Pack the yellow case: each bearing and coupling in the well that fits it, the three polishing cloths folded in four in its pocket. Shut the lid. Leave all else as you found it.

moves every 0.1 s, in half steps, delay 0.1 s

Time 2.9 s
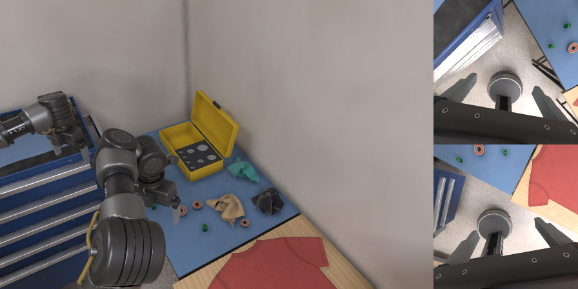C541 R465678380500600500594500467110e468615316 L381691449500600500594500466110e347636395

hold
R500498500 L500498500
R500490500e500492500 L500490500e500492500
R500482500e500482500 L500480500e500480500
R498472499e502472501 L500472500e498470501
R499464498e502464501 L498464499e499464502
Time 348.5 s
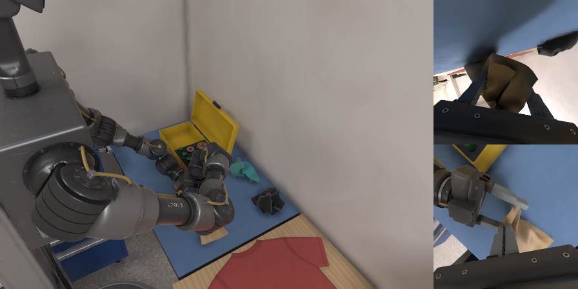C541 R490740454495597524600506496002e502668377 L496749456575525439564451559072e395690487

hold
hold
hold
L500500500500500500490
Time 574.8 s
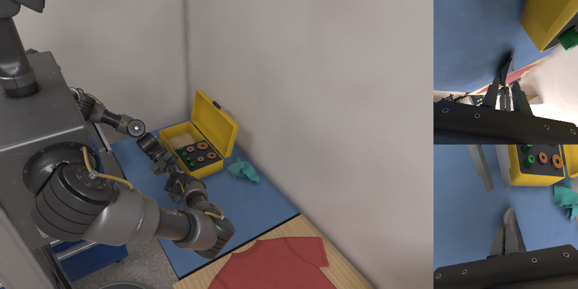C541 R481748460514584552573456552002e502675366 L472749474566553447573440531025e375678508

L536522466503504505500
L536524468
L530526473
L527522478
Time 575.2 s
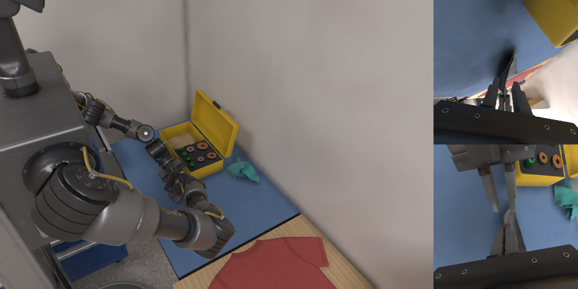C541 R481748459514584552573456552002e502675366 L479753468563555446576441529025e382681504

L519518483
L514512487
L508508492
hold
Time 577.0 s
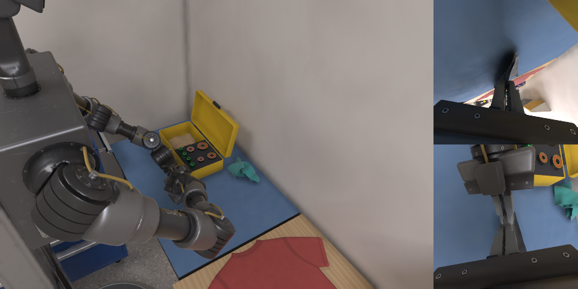C541 R481748459514584552573456552002e502675366 L484757464564555446576441529007e388683500

L500500500500500500493
hold
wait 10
R500500500500500500514
hold
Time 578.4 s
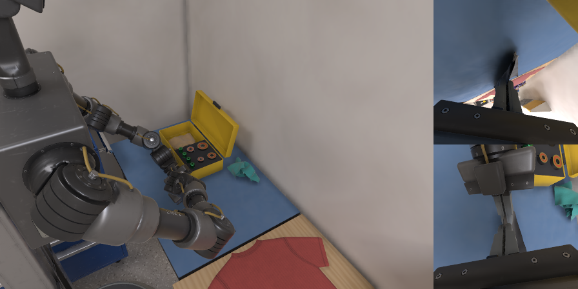C541 R481748459514584552573456552002e502675366 L484757464564555446576441529002e388683500

hold
hold
hold
hold
R500490494
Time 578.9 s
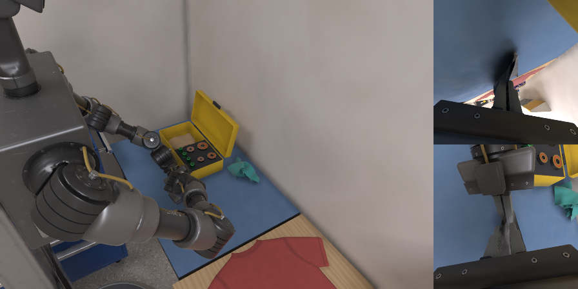C541 R481748460514584552573456552016e502675366 L484758464564555446576441529002e388683500

R496476484
R494462476500500500506
R491452471
R494460476
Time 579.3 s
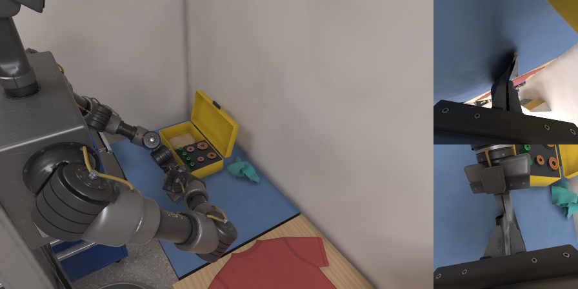C541 R480743456514584552573456552021e503675363 L484758464564555446576441529002e388683500

R495478488
hold
L499500502
hold
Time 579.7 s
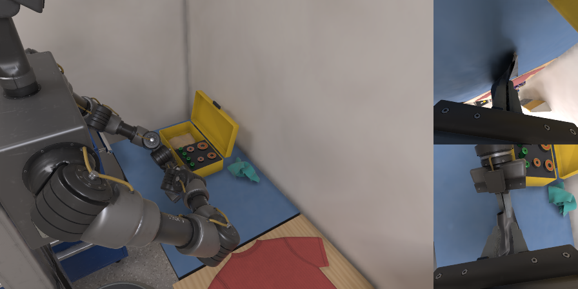C541 R479738454514584552573456552022e505675360 L484757464564555446576441529002e388683500

hold
R501500498
hold
hold
hold
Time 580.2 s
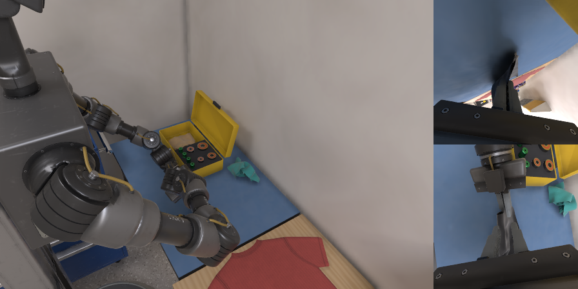C541 R479739454514584552573456552022e505675360 L484757464564555446576441529002e388683500

R506496487501502502500e511494489 L500498500507504496500
R512490472501504504503 L499496502514510494500
R518486457503504505500 L498494501521514493500
R522486452502504507504 L499494504523516492500
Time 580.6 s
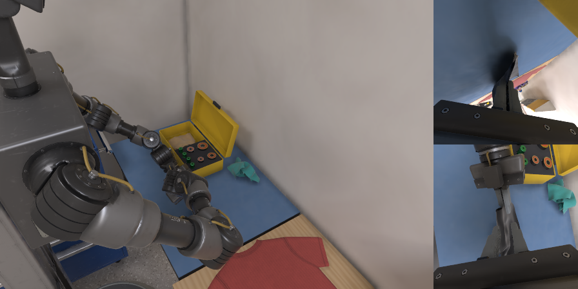C541 R481737450514584552575457550022e506674358 L484757465563557447575437522002e388683501

R524486451502506507500 L499494504525518490500
R524484451502506507500 L499494504525518490500
R522484452502506507500 L499494504525518490500
R522486452502506507503 L498496506525518490500
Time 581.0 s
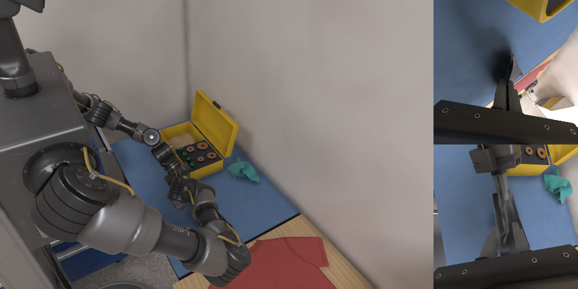C541 R486734439511584553579460546026e511673344 L483756466560563450572430498002e388680504

R522486452502504509500 L498496506524518490500
R524486451502504509500 L497496503524518490500e502486517
R526488449502506507500 L498494506525516490500
R529490448502506507500 L498496508525516490500
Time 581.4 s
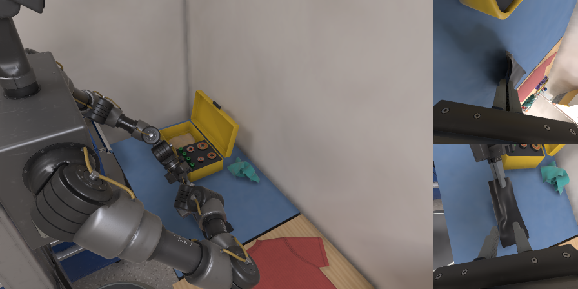C541 R490731430509584554583464543029e514671335 L483755466559566453566428480002e388678506

R534492443502504509500e517472432 L495498511525518490500
R542494439503502511500e517466424 L494496513524518490500
R547498436505502512500 L496496515524518490500
R547500436505500512500 L493500517525518490500
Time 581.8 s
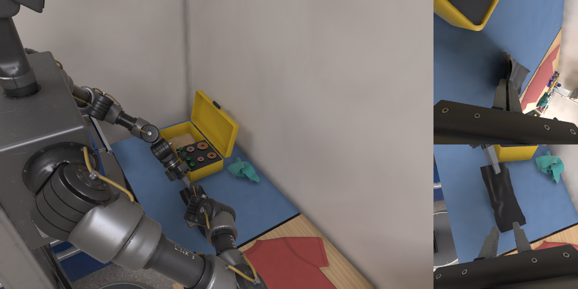C541 R499730417504583556587469540029e517664317 L482754469558570459556429457002e388675510

R547500436505500512500 L493500517525518490500
R547500436505502512500 L493500517524516490500
R548502432505502512500 L493500517519512493500
R550504425505502512500 L493500519516508496500
